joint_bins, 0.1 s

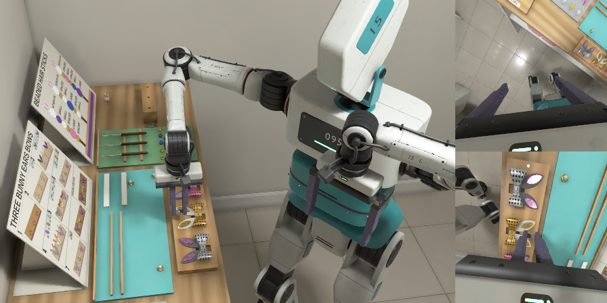R joints 94 78 -107 124 -97 79 -3, 348 -344 67, 0 -1 -100, 75 -66 0, 19. L joints 134 37 -98 108 129 -97 72, 347 136 358, 0 0 -100, 0 -100 0, 128. Torso joints 363. Base. Camera 1140 437 1235, -60 -47 -65, -64 77 4

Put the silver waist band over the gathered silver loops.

129 112 127 127 130 126 142 1 128 128 128 128 128 128 128 255 128 128 128 128
